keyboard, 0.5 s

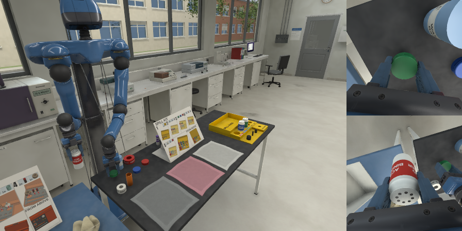R -577 638 939, 14 98 -15, 73 0 68, 52. L -396 792 976, 0 100 -1, 92 0 38, 50. Base. Camera 832, -1 39 92, 100 3 0

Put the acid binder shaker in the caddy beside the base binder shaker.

R> x7 L> d11 r80 w26 q2 x10
